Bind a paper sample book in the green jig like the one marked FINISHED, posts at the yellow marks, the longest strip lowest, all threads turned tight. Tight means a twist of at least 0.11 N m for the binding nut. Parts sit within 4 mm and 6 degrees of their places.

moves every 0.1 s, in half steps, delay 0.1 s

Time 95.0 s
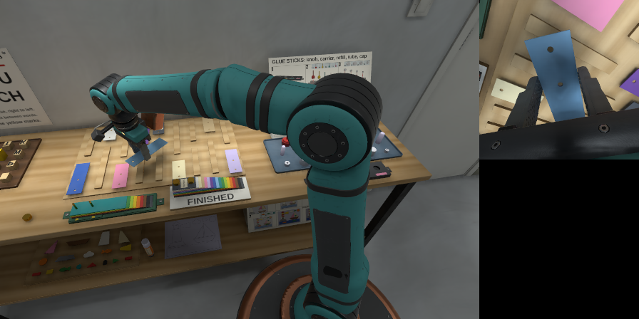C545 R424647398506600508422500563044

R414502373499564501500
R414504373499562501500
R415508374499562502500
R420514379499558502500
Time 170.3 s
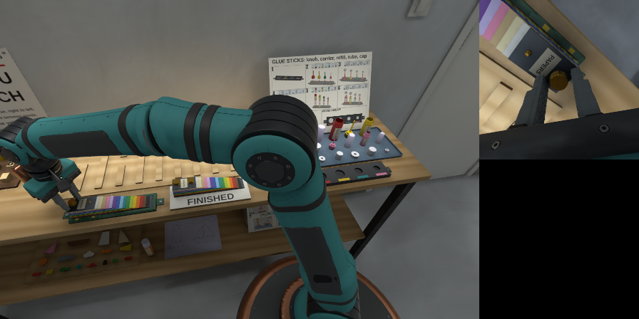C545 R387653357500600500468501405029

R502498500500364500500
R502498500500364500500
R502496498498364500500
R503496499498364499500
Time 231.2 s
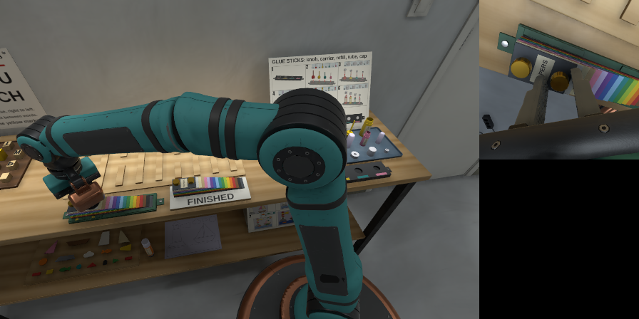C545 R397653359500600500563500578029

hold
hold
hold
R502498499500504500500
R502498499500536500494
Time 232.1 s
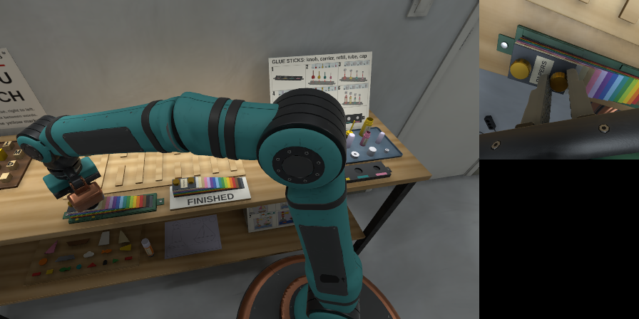C545 R397653359500600500578500563020

R501500498500638500500
R501500498500636500500
R500500498500636502500
R502500498500636502500
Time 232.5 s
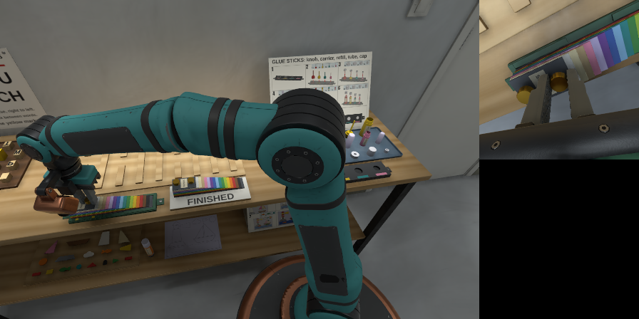C545 R398654359501600500599499488020

R501500497501638502500
R501500497501638502500
R500500497501636501500
R501500498502636501500
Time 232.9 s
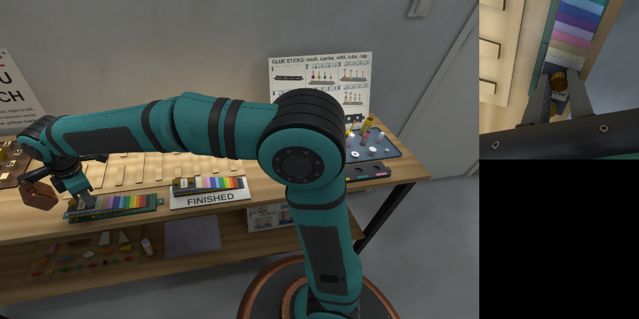C545 R398654359500600500560500420020

R501500498502636501500
R500500498502636500500
R500500498500636500500
R500500498500636502500
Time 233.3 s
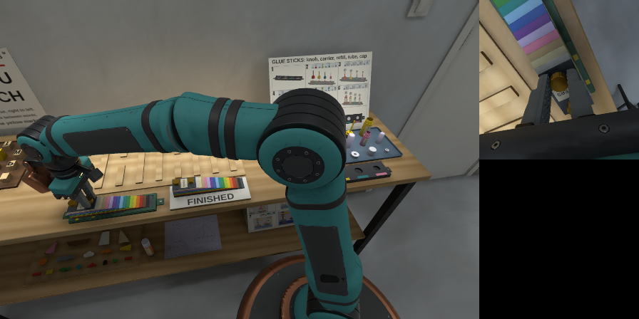C545 R398654359500600500484500401020

R499500498501638502500
R502500499501638502500
R501500499500636500500
R501500498500636500500
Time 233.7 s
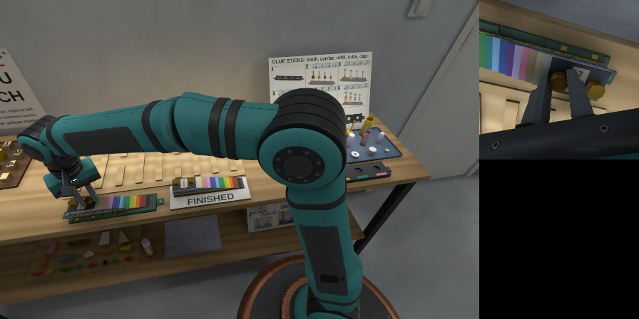C545 R398654359500600500417500444020

R501500498500636500500
R500500498502636500500
R500500498500636500500
R502500498500636500500
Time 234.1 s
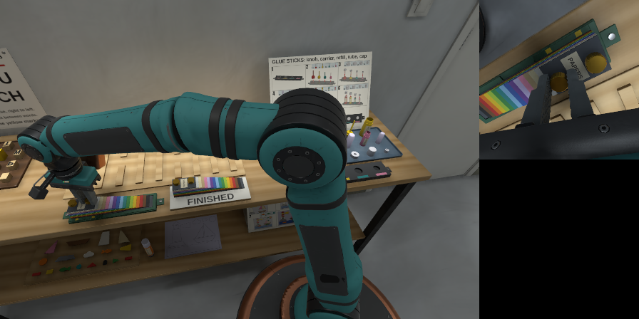C545 R397654359500600500402500520020

R502500499500638500500
R502500499500638500500
R501500499500636500500
R501500498500622500500
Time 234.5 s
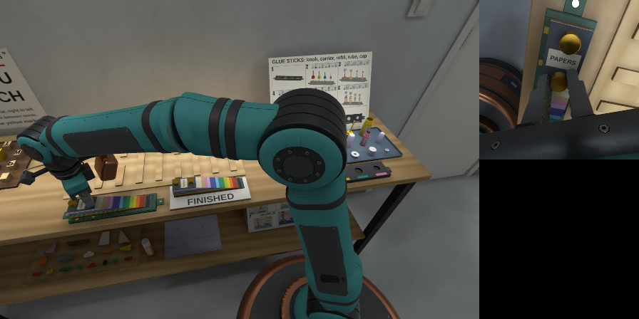C545 R397654359500600500447500585020

R501500498500582500500
R502500498500542500510
R502500498500512500509
hold
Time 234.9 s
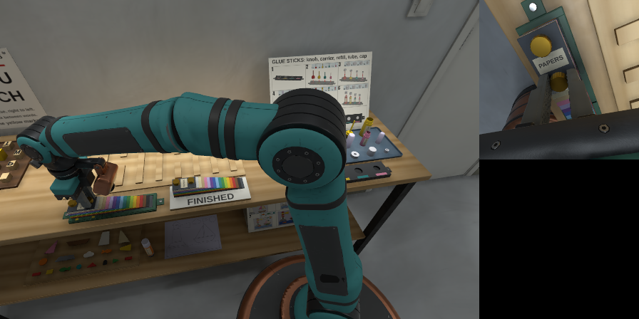C545 R397654359500600500500500600028

hold
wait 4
R502494500
hold
hold
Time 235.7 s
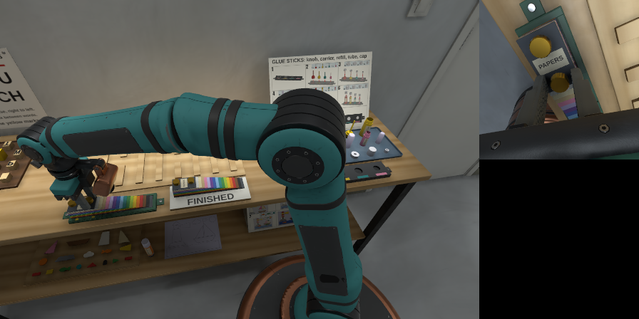C545 R397654359500600500500500600029

hold
R502496500500456500500
R502496500500412500500
R502494500500376500500
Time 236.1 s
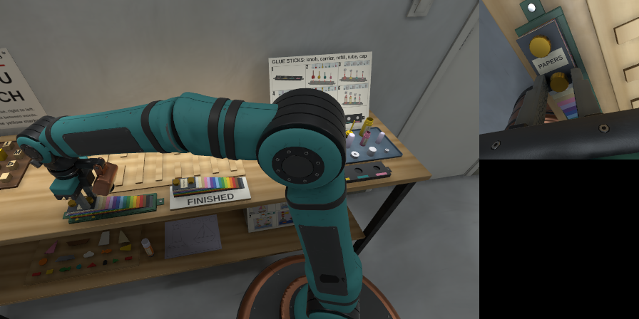C545 R397654359500600500496500600029

R502496498500366500500
R503496499500364500500
R504498498500364500500
R501498499500364500500
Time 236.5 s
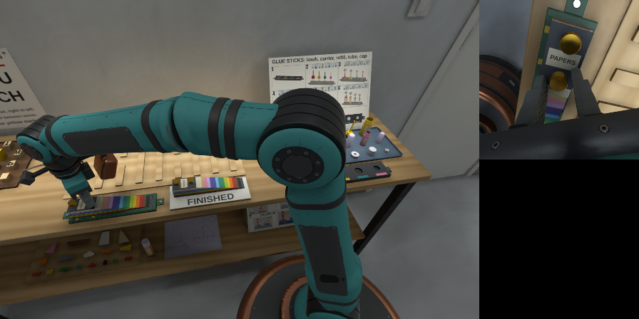C545 R397653359500600500429500570029

R502496499500364500500
R502496499500364500500
R504496499500364500500
R504498498500364500500
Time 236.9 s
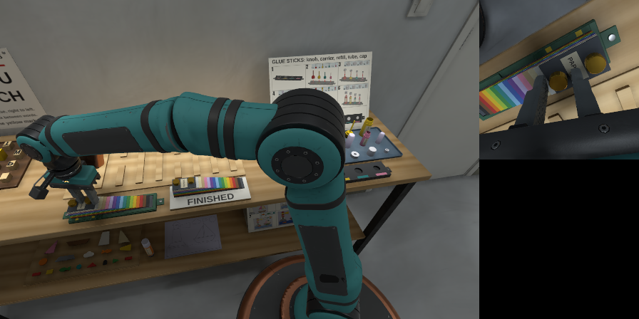C545 R397653359500600500400500497029

R502498499500364502500
R501496498499364502500
R501496498500364500500
R501496499500364500500
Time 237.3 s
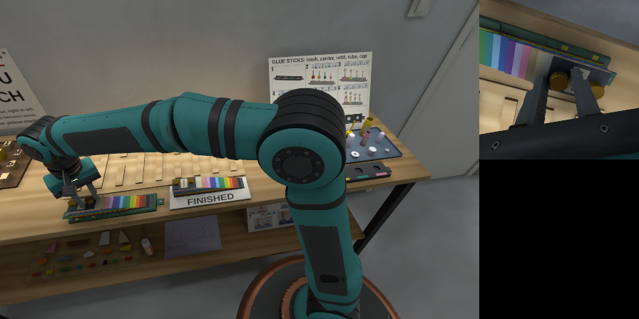C545 R397654359500600500433500426029

R502498499500364500500
R502496499500364500500
R502496500500364500500
R502496498500366500500
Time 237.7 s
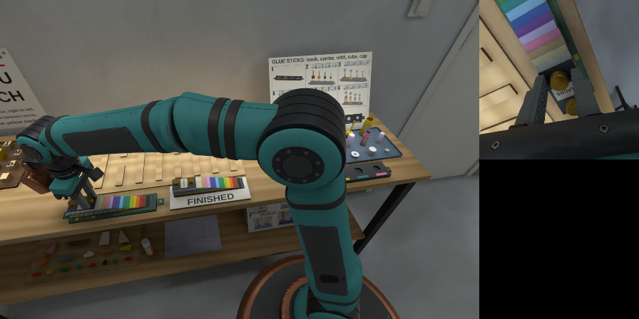C545 R397654359500600500508500400029

R502498499498366499500
R503498499498364499500
R503498500500364500500
R502496499500364500500
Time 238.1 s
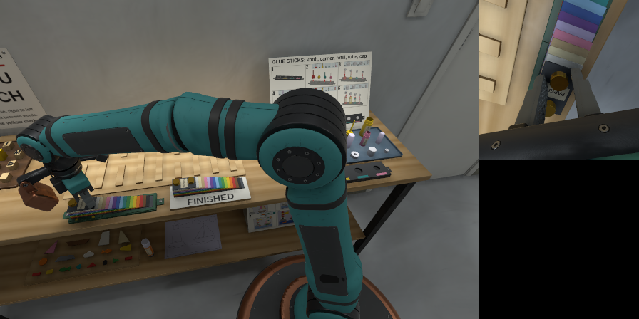C545 R397654359500600500577500436029

R502496499500364500500
R502496499500364500500
R502498500500364500500
R502496498500364500500
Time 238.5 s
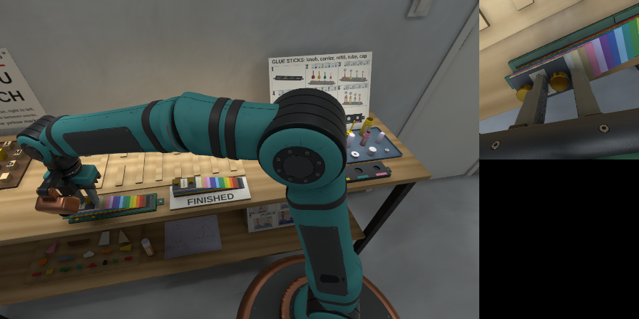C545 R397653359500600500599500512029

R503496499501364498500
R501496498501386498500
R501498498500428500500
R502498499500468500487
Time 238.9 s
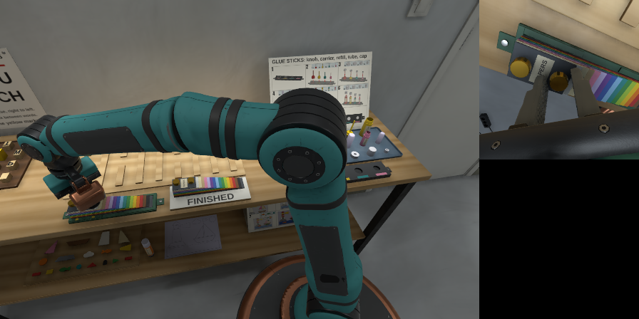C545 R397653359500600500562500578029

hold
hold
hold
R502496499500520500494
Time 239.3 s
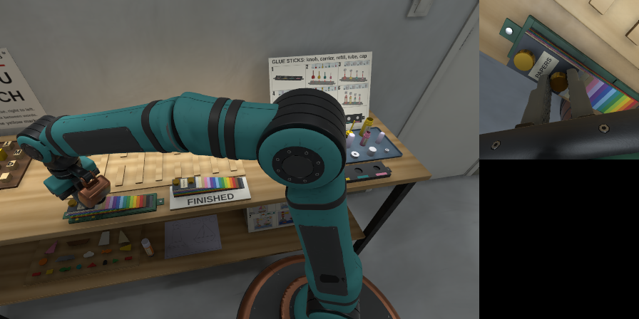C545 R397654359500600500550500586020

R502498499500562500500
R502498499500604500500
R502498499500628500500
R501498499500634500500
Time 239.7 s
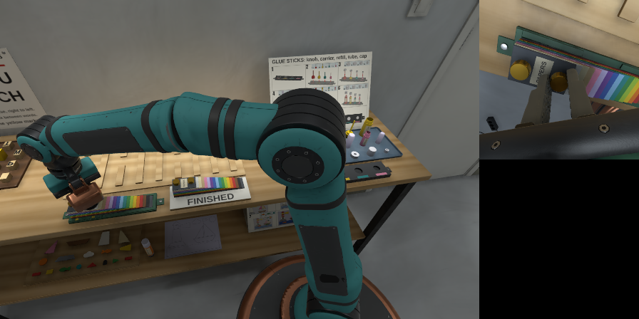C545 R397654359500600500579500561020

R503498499500636500500
R503498499502636501500
R502498498502636502500
R502498498500636502500
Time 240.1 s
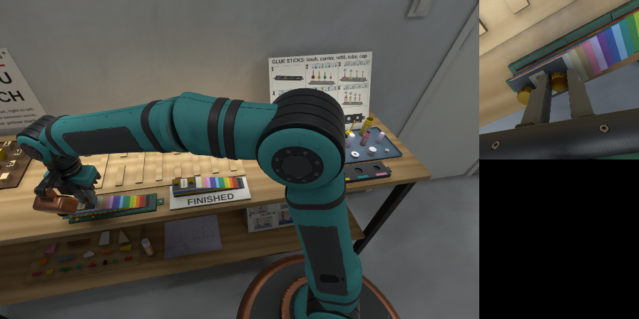C545 R398654359501600500599499485020

R501498498500636502500
R502498499501636502500
R502498499501636502500
R501498498502636501500
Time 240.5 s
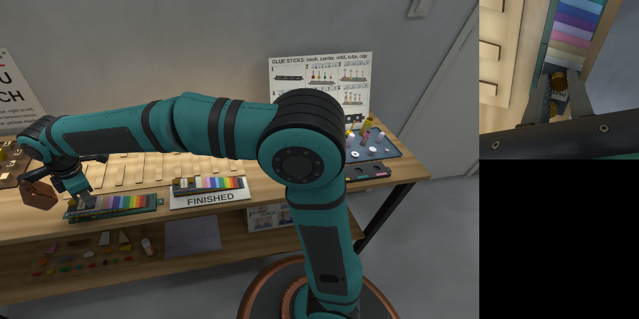C545 R398654359501600500558500419020

R501498498502636501500
R501498498502636501500
R500498500502636502500
R500498500500636502500
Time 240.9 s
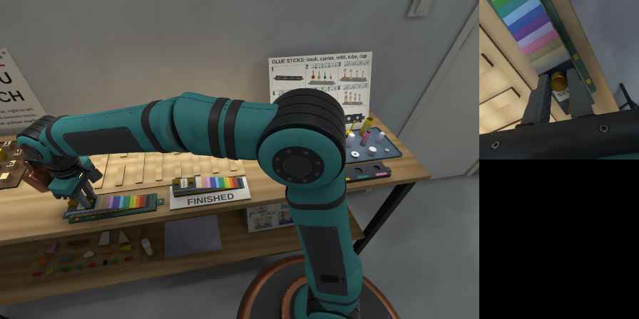C545 R398654359500600500481500402020

R500498500501636502500
R502498499500636500500
R502500499503634500500
R501498498503634500500
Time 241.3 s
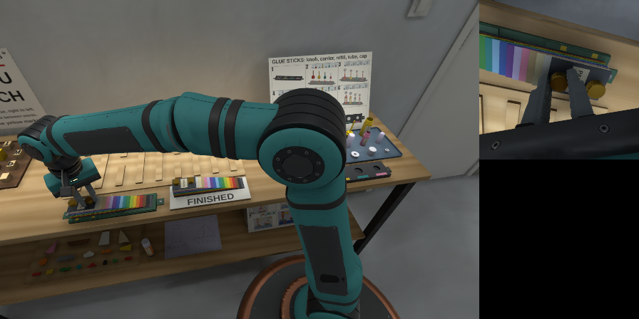C545 R398654359500600499416500446020

R502498501502636501500
R502498501500636500500
R502498500500636500500
R502498498500636500500
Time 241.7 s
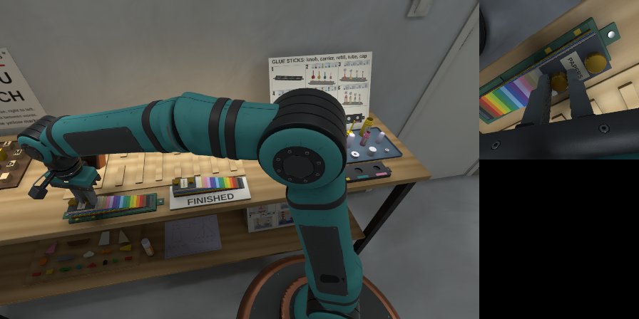C545 R397654359500600500403500522020

R502498499500636500500
R502498499500636500500
R501498499500636500500
R501498498500632500500
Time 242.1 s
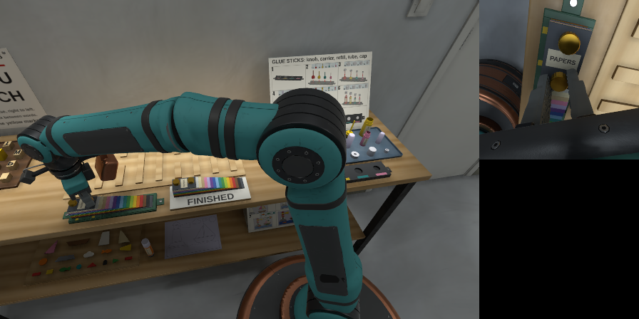C545 R397654359500600500449500586020

R503498499500600500500
R502498499500556500510
R502498498500520500509
hold
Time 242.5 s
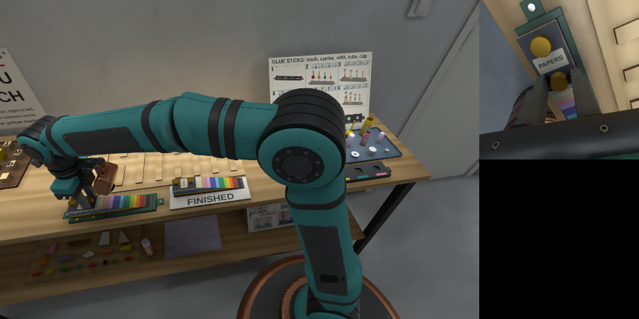C545 R397654359500600500500500600030

hold
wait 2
R502496500500454500500
R502496500500410500500
R502496498500374500500
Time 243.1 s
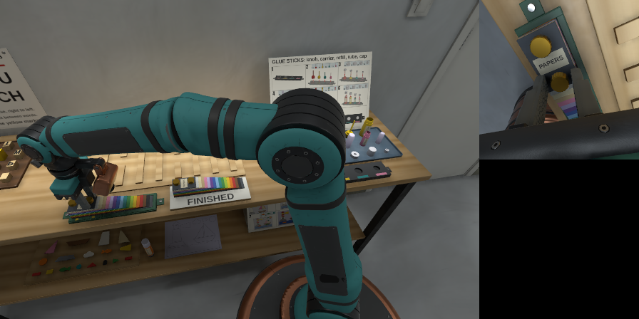C545 R397654359500600500496500600029

R502496498500366500500
R503496499500364500500
R503496499500364500500
R501496499500364500500
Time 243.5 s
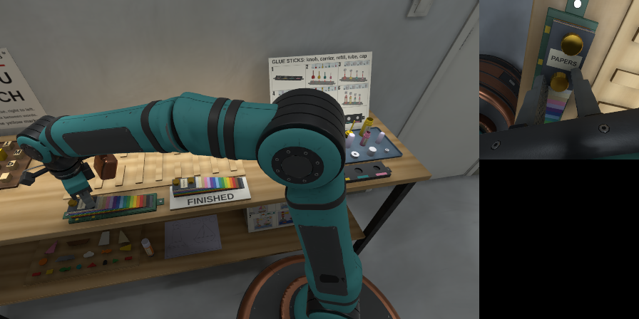C545 R397654359500600500428500570029

R503496498500364500500
R501498497500364500500
R504498499500364500500
R502498498500366502500
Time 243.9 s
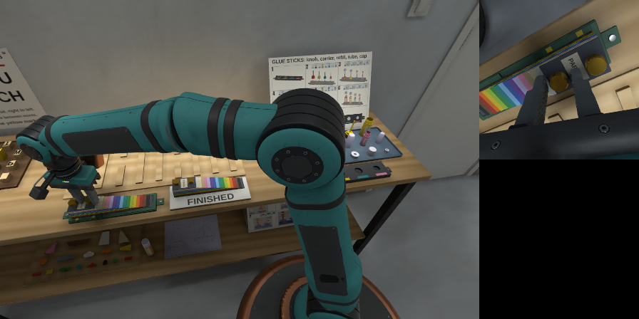C545 R397654359501600500400501496029

R502496499500366502500
R503496499499364502500
R503496500500364500500
R503496500500364500500
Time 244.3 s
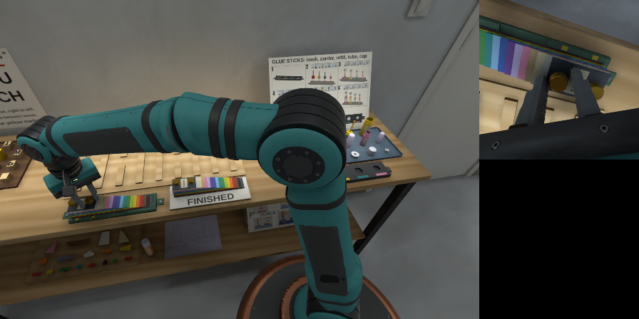C545 R397654359500600500433500426029

R502496499500364500500
R502496499500364500500
R502498498500364500500
R502498498500364500500
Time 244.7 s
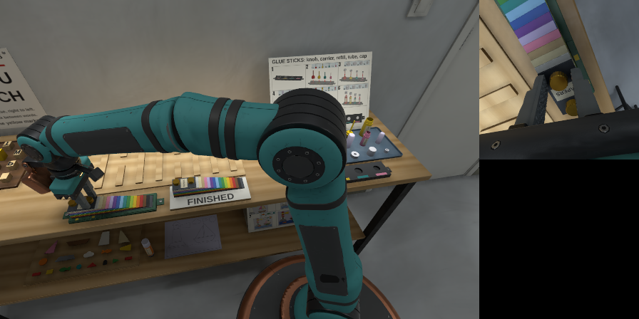C545 R397654359500600500508500400029

R502498499500364500500
R503496499500364500500
R501496498498366499500
R502496499499366498500
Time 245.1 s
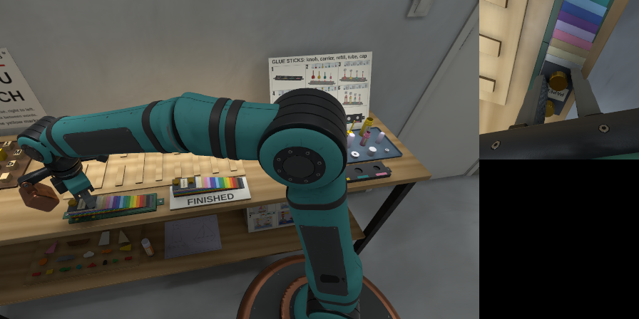C545 R398654359500600501577501436029

R500498500499364498500
R502498499500364500500
R502496500500364500500
R502496498500364500500
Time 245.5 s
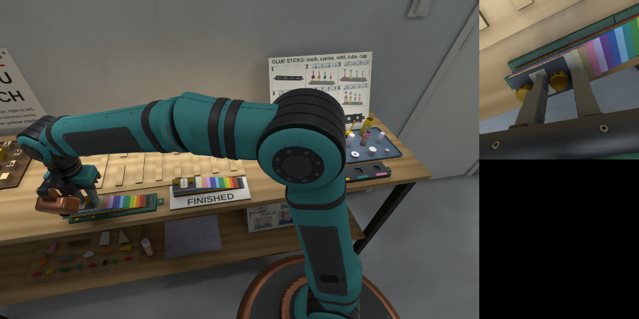C545 R397654359500600500599500511029

R503496499500364500500
R503498499500384500500
R501498498500428500500
R502496499500468500487
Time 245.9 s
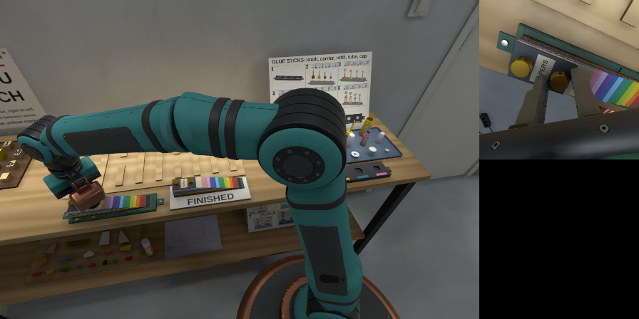C545 R397654359500600500562500578029

hold
hold
hold
R502498499500520500494
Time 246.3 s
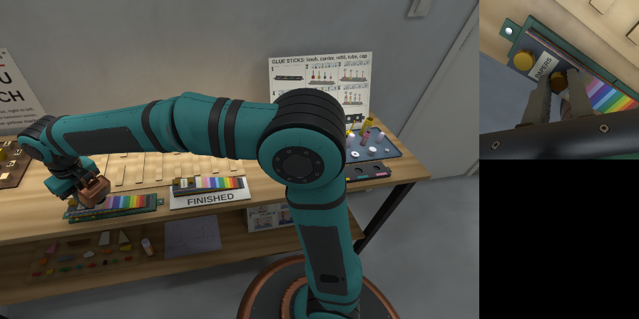C545 R397654359500600500550500586020

R502498499500562500500
R502498499500604500500
R502500499500628500500
R501500499500634500500
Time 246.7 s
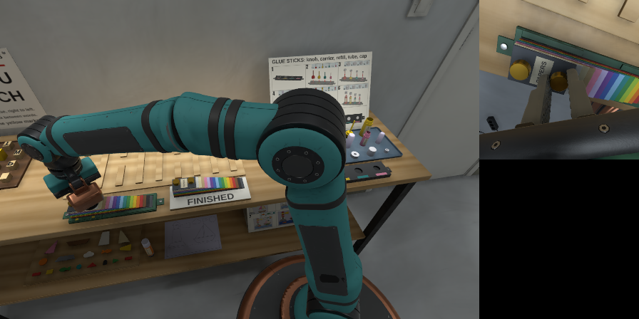C545 R397654359500600500579500561020

R503500499500636500500
R503500499502636501500
R502500498502636500500
R502498498500636500500
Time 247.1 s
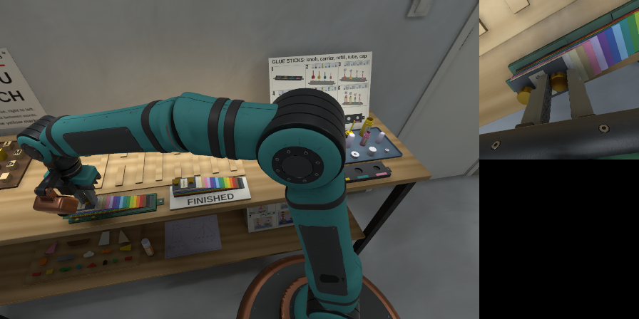C545 R397654359500600500599500485020

R501500498500636502500
R502500499501636502500
R502500499501636502500
R501498498502636501500
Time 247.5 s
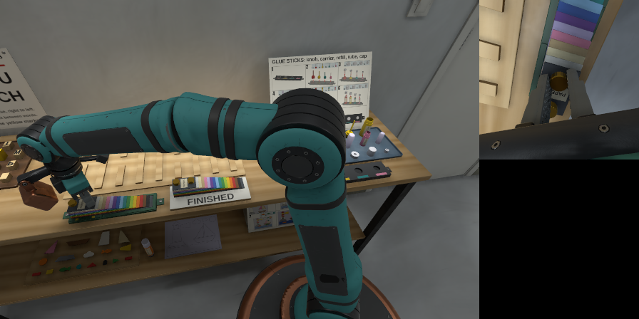C545 R398654359500600500558500419020

R501498498502636501500
R501498498502636501500
R502500498500636502500
R502500500500636502500
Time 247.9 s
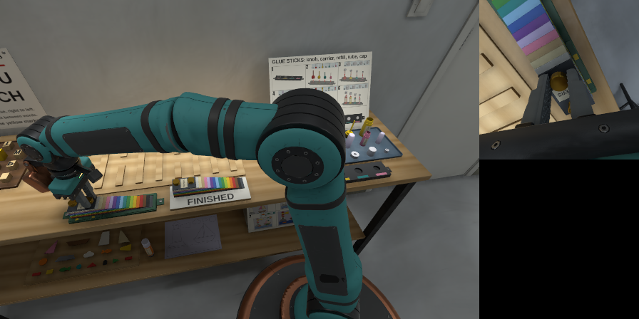C545 R398654359501600500481500402020

R502498499501636502500
R502498499502636499500
R502498499502636499500
R501498498500634500500
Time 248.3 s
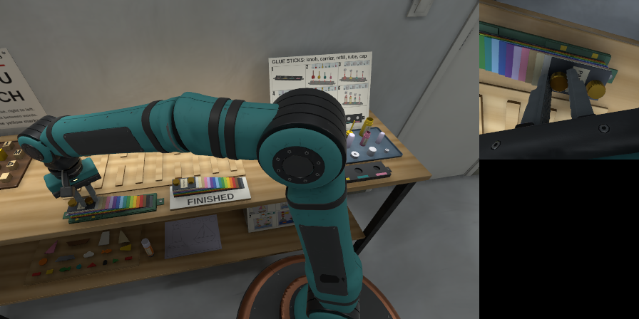C545 R398654359500600500416500446020

R501498498500634500500
R502498499500636500500
R502498500500636500500
R502498500502636500500
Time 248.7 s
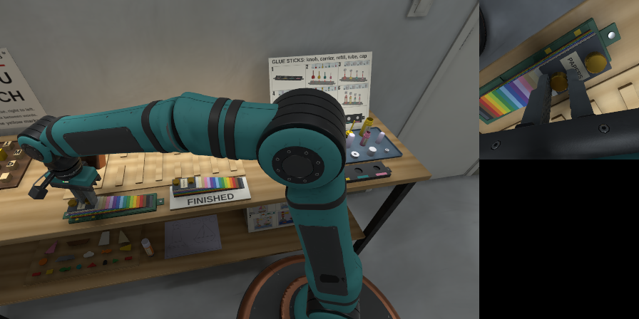C545 R397654359500600500403500522020

R502498499500636500500
R502498499500636500500
R501498499500636500500
R501498498500632500500
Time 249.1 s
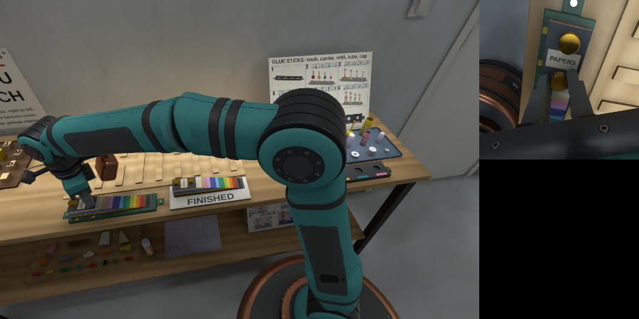C545 R397654359500600500449500586020

R503498499500600500500
R502498499500556500510
R502498498500520500509
hold
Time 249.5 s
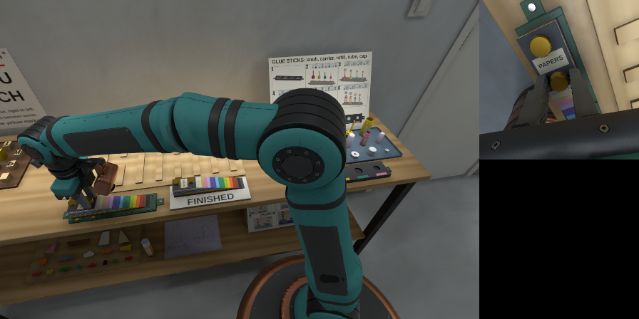C545 R397654359500600500500500600030

hold
R502498500500496500500
R502496500500462500500
R502496500500420500500
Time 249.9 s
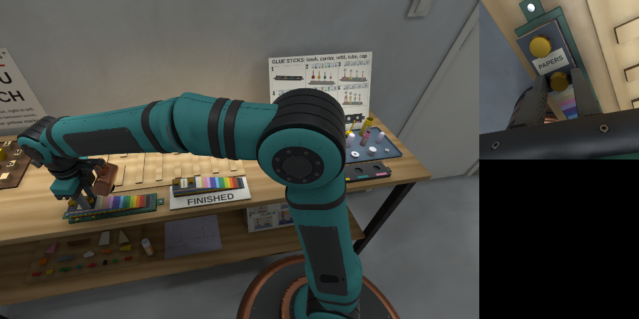C545 R397654359500600500500500600029

R502494498500382500500
R502496498500368500500
R503496499500362500500
R503496499500362500500
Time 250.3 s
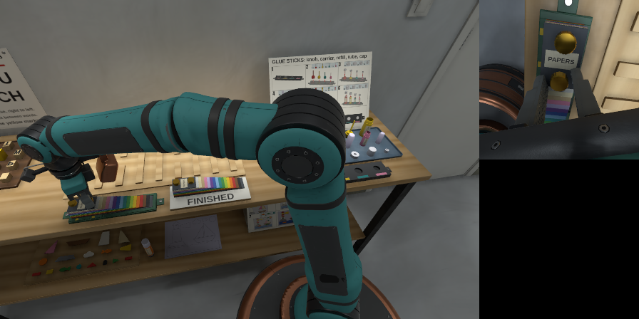C545 R397654359500600500439500579029

R501496499500362500500
R502496499500364500500
R502498499500364500500
R504498499500362502500
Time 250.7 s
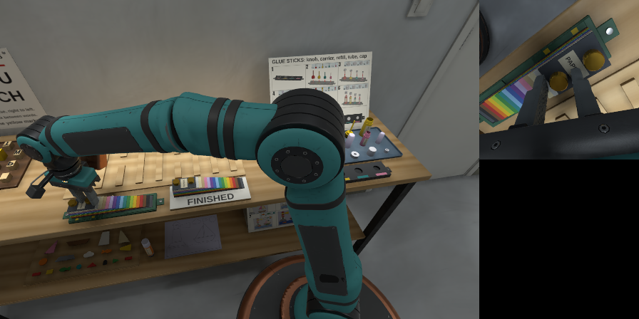C545 R397654359501600500400501509029

R504498498500362502500
R502496498500362502500
R501496498500364500500
R501496498500364500500
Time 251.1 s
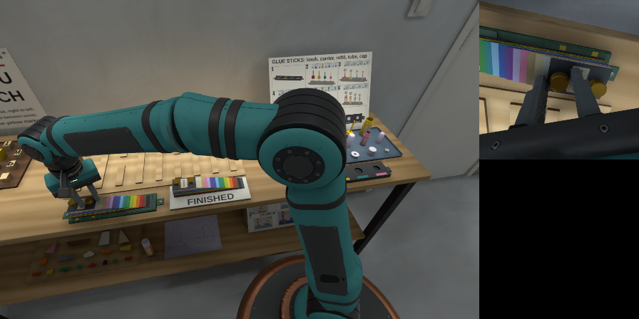C545 R398654359500600500425500434029

R501496499500364500500
R502496499500362500500
R502496499500362500500
R502498500500366500500
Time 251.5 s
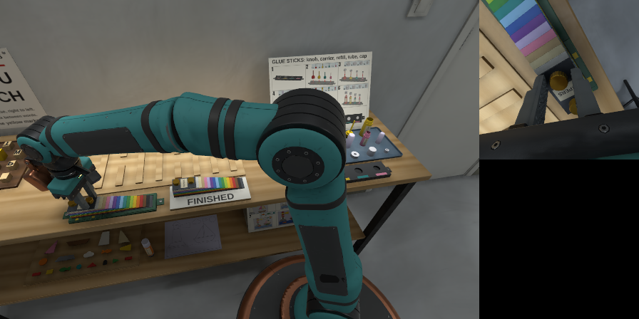C545 R397654359500600500497500400029

R502498498500400500500
R502498499500444500500
hold
hold
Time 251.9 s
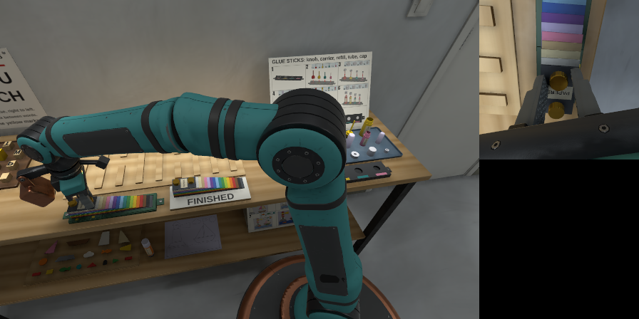C545 R397654359500600501549500413029

hold
R503496499500500500471
hold
hold
hold
